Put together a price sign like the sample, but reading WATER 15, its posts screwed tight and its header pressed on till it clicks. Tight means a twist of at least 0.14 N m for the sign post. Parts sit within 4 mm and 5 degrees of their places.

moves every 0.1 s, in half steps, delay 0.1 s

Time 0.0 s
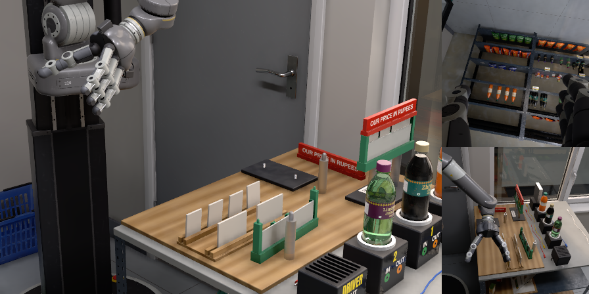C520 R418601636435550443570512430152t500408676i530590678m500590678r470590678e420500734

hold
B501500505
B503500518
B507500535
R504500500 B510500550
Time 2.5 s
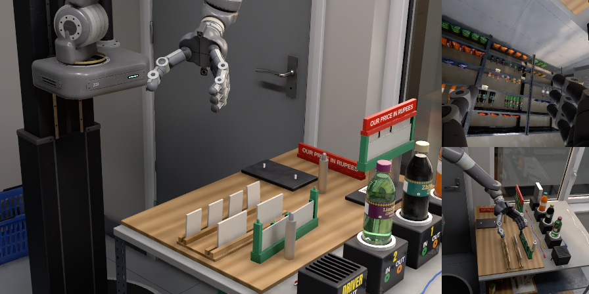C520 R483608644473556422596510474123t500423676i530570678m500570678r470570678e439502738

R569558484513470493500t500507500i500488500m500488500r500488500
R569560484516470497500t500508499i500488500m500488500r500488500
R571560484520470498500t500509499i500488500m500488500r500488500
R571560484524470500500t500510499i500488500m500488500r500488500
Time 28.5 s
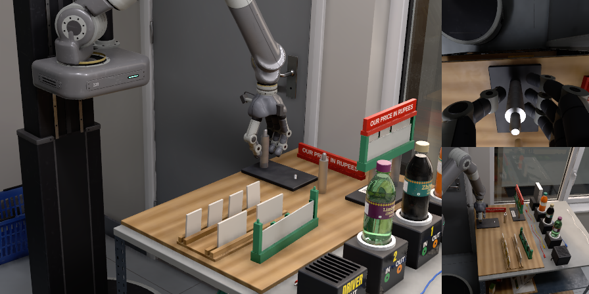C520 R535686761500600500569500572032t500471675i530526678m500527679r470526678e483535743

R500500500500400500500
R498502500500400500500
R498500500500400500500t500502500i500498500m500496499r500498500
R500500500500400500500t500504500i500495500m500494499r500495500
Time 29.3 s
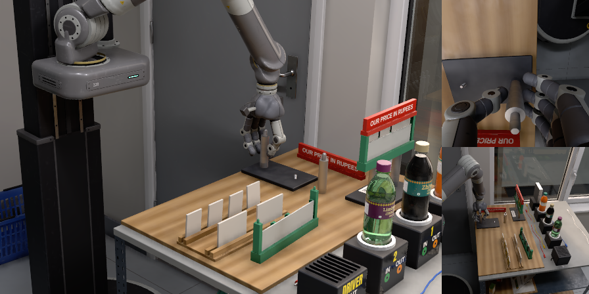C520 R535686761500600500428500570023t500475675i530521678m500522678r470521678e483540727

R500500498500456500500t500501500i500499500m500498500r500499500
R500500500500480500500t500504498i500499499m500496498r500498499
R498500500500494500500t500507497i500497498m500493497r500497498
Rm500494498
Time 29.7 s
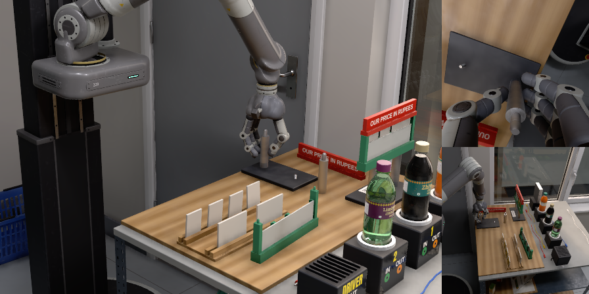C520 R535686761500600500411500545022t500477675i530519678m500522678r470518678e483541723

Rt500508497i500497499m500493498r500497499
R500498500500504500500
R500498500500536500500t500507498
R498498502500578500500
R498498500500598500500
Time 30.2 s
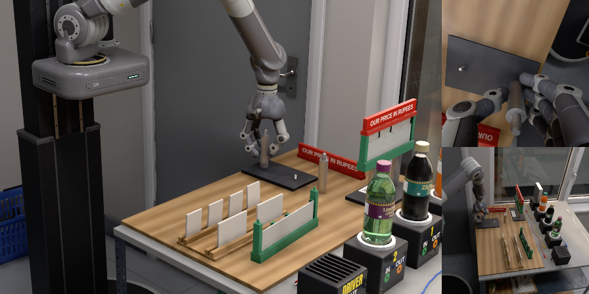C520 R535686760500600500416500555020t500478675i530515676m500522678r470515676e483541724

R498500500500602500500
R500500500500602500500
R500498502500602500500t500507498
R500498502500604500500
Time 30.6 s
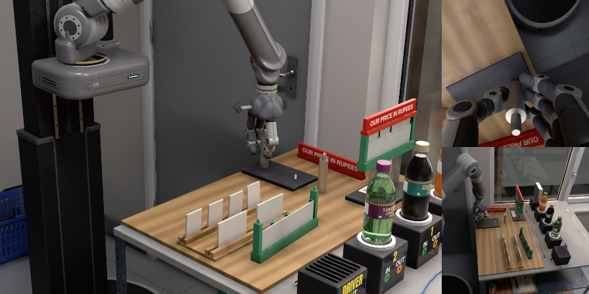C520 R535686760500600500479500598020t500478675i530515676m500522678r470515676e483538731

R500500502500604500500
R500500502500602500500
R500500500500602500500
R500500500500602500500
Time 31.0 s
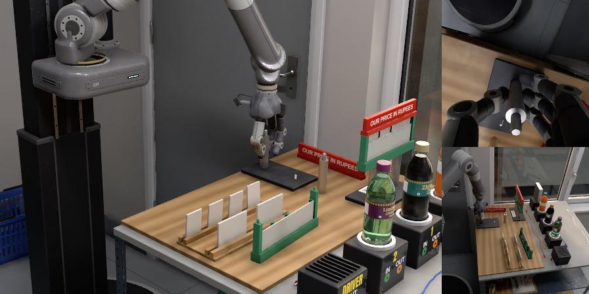C520 R535686760500600500556500583020t500478675i530515676m500522678r470515676e483535739

R500500502500602500500
R502500502500602500500i500499500m500492498
R502500500500602500500
R500500500500602500500
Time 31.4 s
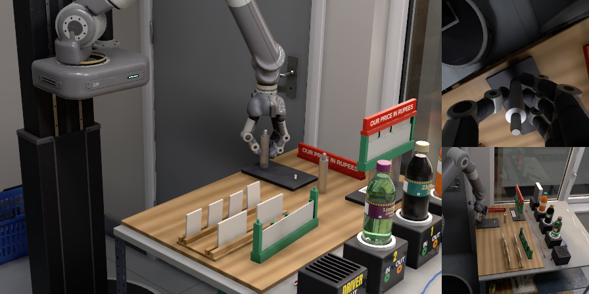C520 R535686761500600500598500518020t500478675i530515676m500522678r470515676e483534748

R500500500498602500500
R502500500498602500500t500508497r500499500
R502500500500602500500
R500500500500602498500
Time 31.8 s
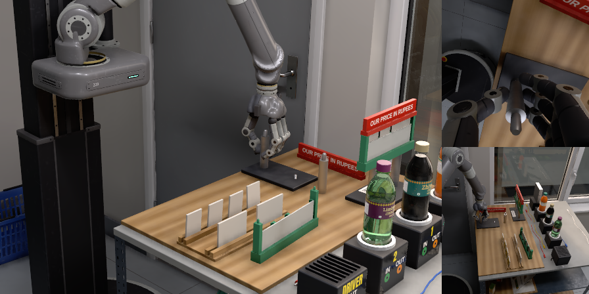C520 R535686761500600500581500442020t500478675i530514676m500521678r470515676e482533757

R500500498500602498500
R500500498500602500500
R500500498500602502500
R500500498500602500500
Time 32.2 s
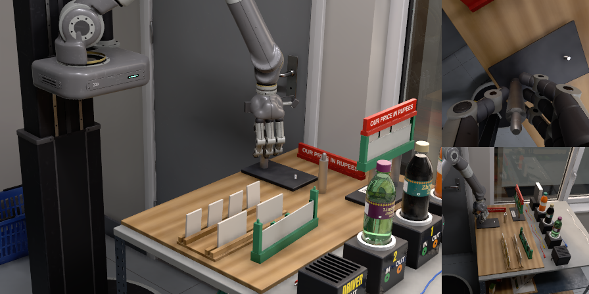C520 R535686761500600500515500401020t500478675i530514676m500522678r470514676e481534766

R500500500500602500500
R500500498500602500500
R500500498498600500500
R498500498498602500500
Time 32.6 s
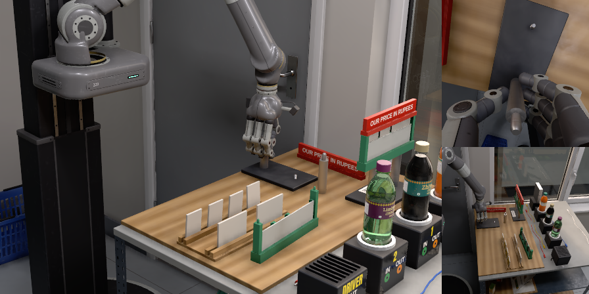C520 R535686761500600500440500420020t500478675i530514676m500522678r470514676e480536776

R498500500500602500500e494516541
R498500500500602500500
R498500498500602500500
R498500500500602500500
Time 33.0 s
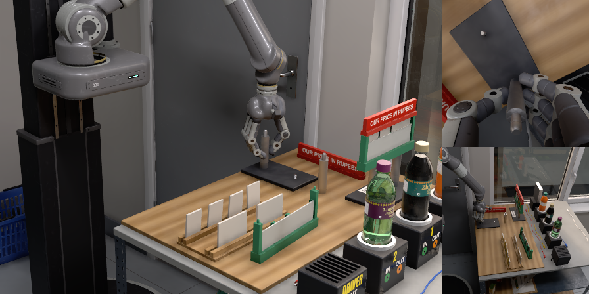C520 R535686761500600500401500488020t500478675i530514676m500522678r470514676e479540787

R498500500500600500500t500506498m500493498
R498500500500574500500t500503499m500497499e492528545
R498500500500542500500t500499500m500501500e492526541
R500500500500520500500t500498500i500502500m500502500r500502500
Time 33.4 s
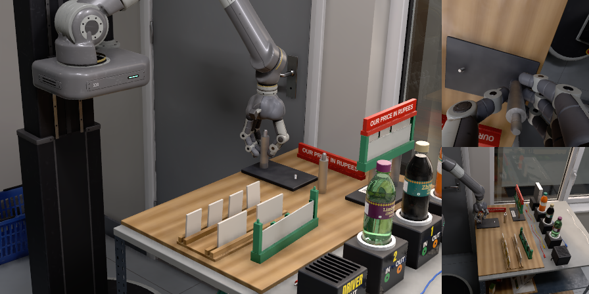C520 R535686761500600500417500555020t500478675i530514676m500522678r470514676e477546797

Rt500497500i500504500m500503500r500504500
Rt500496500i500505500m500504500r500505500
Rt500495500i500508501r500508501
Rt500497500i500508501r500508501
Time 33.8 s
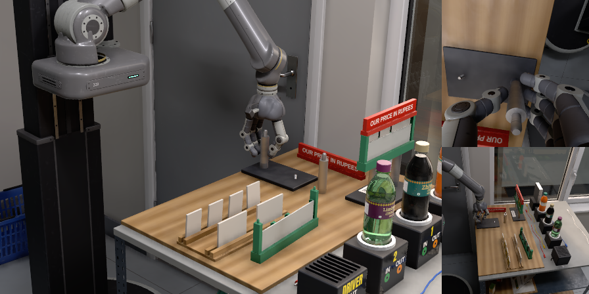C520 R535686761500600500422500563027t500475675i530517676m500525678r470517676e477548800

R500500500500496500500i500507501r500507501
R498500500500464500500i500504501r500504501
R498500500500422500500
R500498498500400500500i500501501r500501501
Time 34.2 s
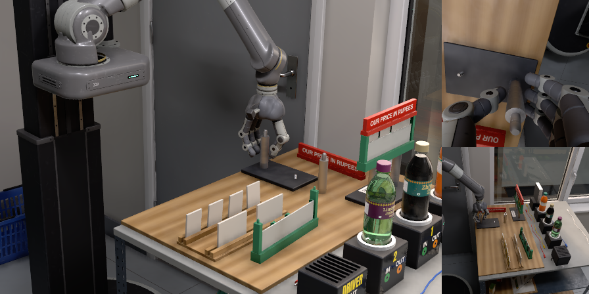C520 R535686761500600500415500553031t500472675i530525677m500527679r470525677e477547799

R502498498500396500500
R500500500500396500500
R500500500500396500500
R500498500500396500500
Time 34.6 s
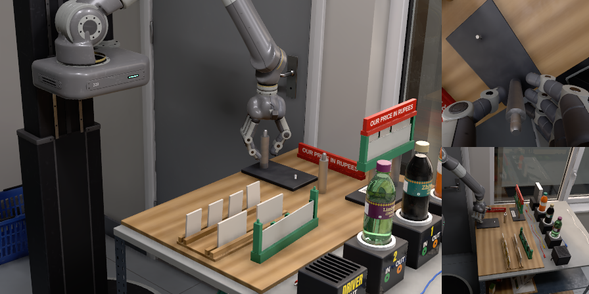C520 R535686761500600500403500476031t500472675i530526678m500527679r470526678e479541789

R500498500500396500500
R500500500500396500500
R498500498502396500500
R498500500502398500500
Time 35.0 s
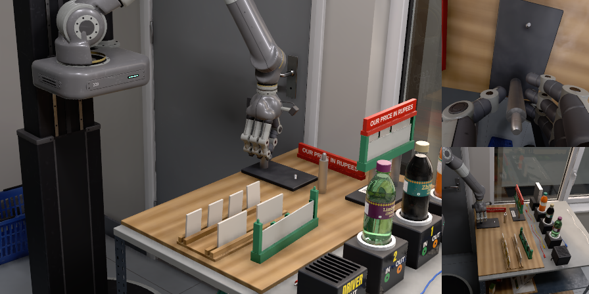C520 R535686761500600499451499413031t500472675i530526678m500527679r470526678e480537778

R500500500500398500500
R500500500500396500500
R500498500500396500500
R500498498500396500500
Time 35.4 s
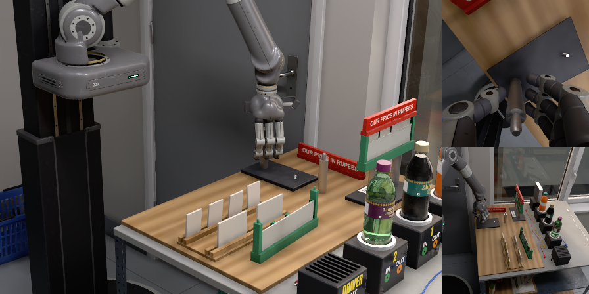C520 R535686761500600500529500404031t500472675i530526678m500527679r470526678e481534767

R498500500500398502500
R498500500500398502500
R500500500500396500500
R500500498500396500500
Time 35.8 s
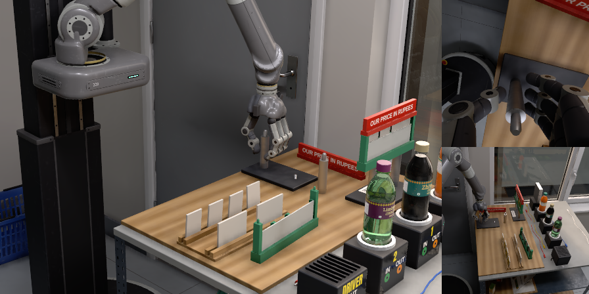C520 R535686761500600500589500455031t500472675i530526678m500527679r470526678e482533758

R498500498500398500500
R500500500500398502500
R500500500500396502500
R500500500502396500500
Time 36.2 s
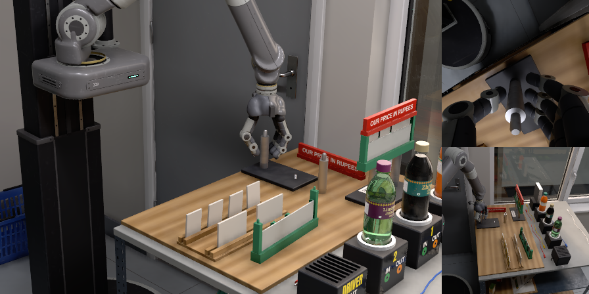C520 R535686761500600499594500534031t500472675i530526678m500527679r470526678e483534749

R500500500502396500500
R500500500500396500500
R500500500500398500500t500502501i500497500m500496500r500497500
R498500500500398500500t500504501i500495500m500494500r500495500
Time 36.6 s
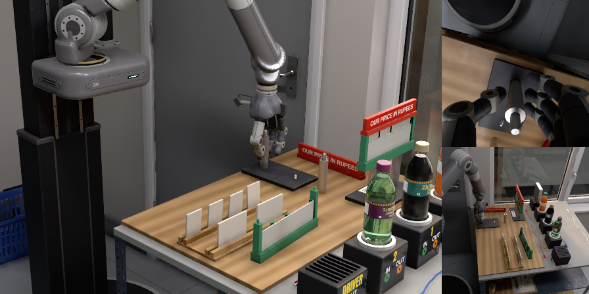C520 R535686761500600500539500592031t500472675i530526678m500527679r470526678e483536739

R500500498500396500500t500504500i500495500r500495500
R500500500500396500500t500505500i500495500m500495500r500495500
R500500500500398500500t500503499i500499500m500498499r500499500
R500500498500424500500t500508497i500497499m500495498r500497499
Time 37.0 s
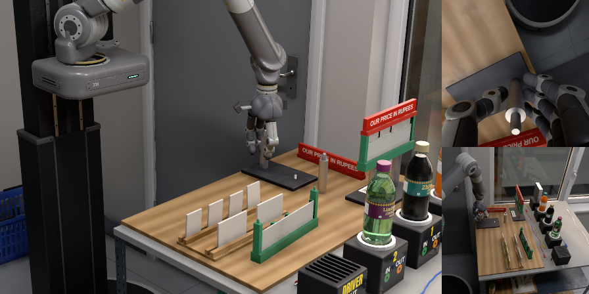C520 R535686761500600500461500592023t500475676i530521678m500522679r470521678e483538730

R500500500500456500500t500513495i500495498m500492497r500495498
R498500500500480500500t500514495i500494498m500490497r500494498
Rt500514495i500494498m500489497r500494498
hold
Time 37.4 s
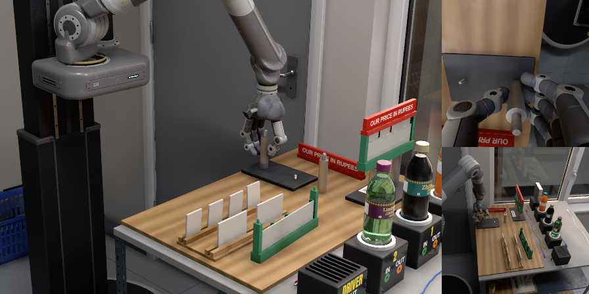C520 R535686760500600500428500569020t500479675i530517677m500522678r470517677e483540726

Rm500488496
hold
R498502502500514500500i500499500m500487496r500499500
R498506502500530500500
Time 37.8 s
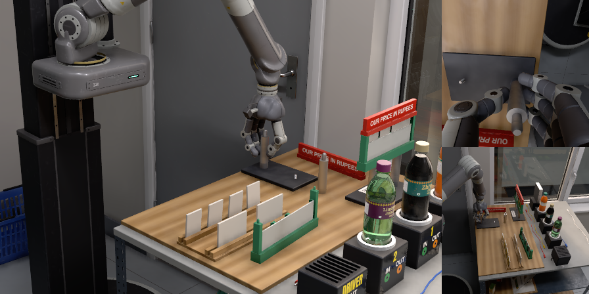C520 R535686760500600500427500569020t500479675i530513675m500522679r470513676e483540726

R498506502500558500500
R496506502500586500500
R498506502500600500500
R498506502500602500500
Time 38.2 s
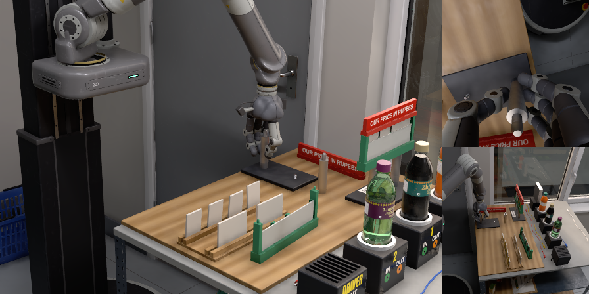C520 R535686760500600500462500593019t500479675i530513675m500522678r470512676e483539730

R498506502500602500500
R498506504500604500500
R500506504500604500500
R500506504500602502500
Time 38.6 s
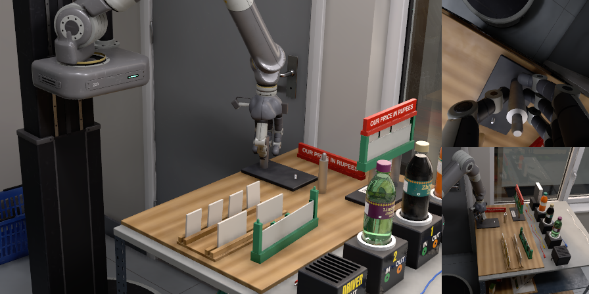C520 R535687760501600500538500592019t500479675i530513675m500522678r470512676e483536738

R500506504500602500500
R502506504500602500500
R502506502500602500500
R502506502500602500500
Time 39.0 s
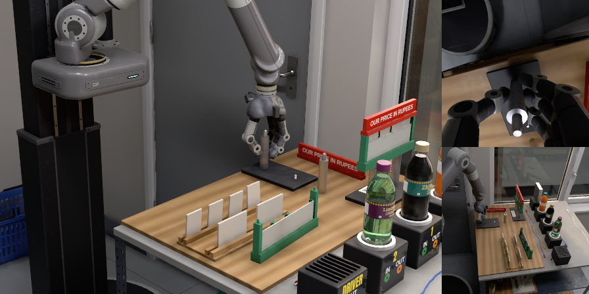C520 R535687760500600500592500539019t500479675i530512675m500522678r470512676e483534746

R502506502500604500500
R504506502500604500500
R504506500500602500500
R504506500500602500500
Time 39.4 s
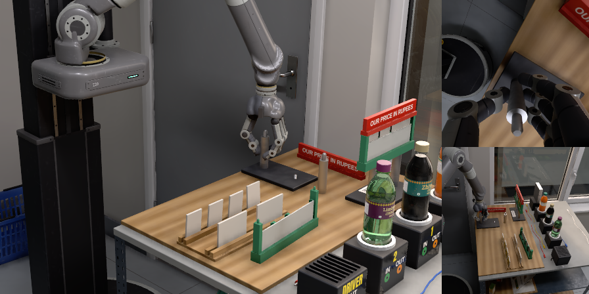C520 R535687761500600500593500463019t500479675i530512675m500522678r470512676e483534755

R504506500498602500500
R502506498498604500500
R502506498500604500500
R502506498500602500500
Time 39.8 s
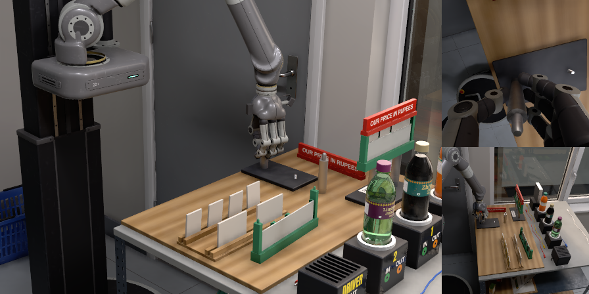C520 R535687761500600500540500408019t500480675i530512675m500522678r470512676e482534765

R502506498500602500500
R502506496500604500500
R500506496500604500500
R500506496500602500500
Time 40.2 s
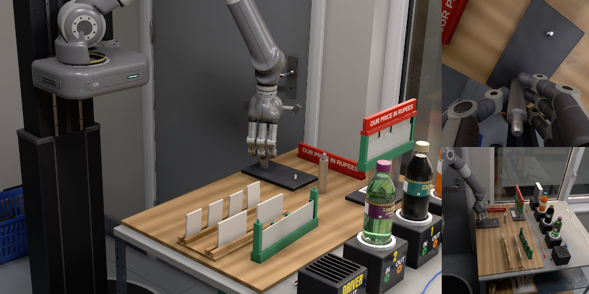C520 R535687761500600500464500407019t500480675i530512675m500522678r470512676e481536775

R500506496500602500500
R498506496500604500500
R498506498498604500500
R498506498498604500500
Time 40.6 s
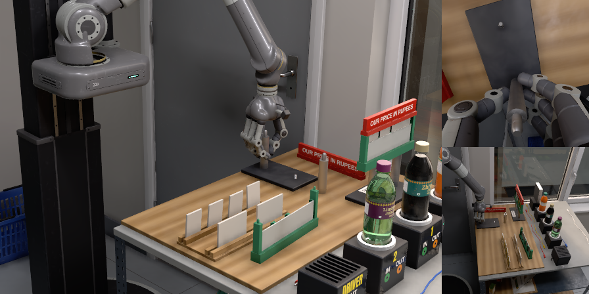C520 R535687761500600500409500458019t500480675i530512675m500522678r470512676e480540785

R498504496500602500500
R497504494500600500500t500511496m500486495
R495504492500578500500
R493502493500548500500
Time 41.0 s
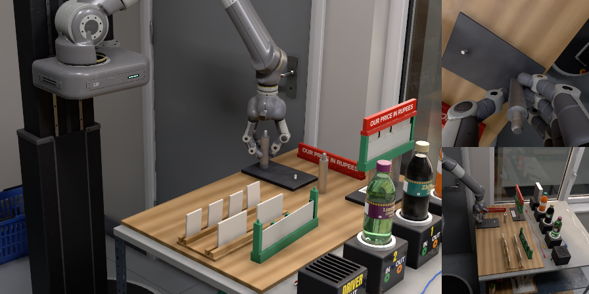C520 R536687762500600500406500533018t500480675i530512675m500522678r470512676e478546796

R493502493498526500500m500487496
hold
hold
Rt500510497m500489497
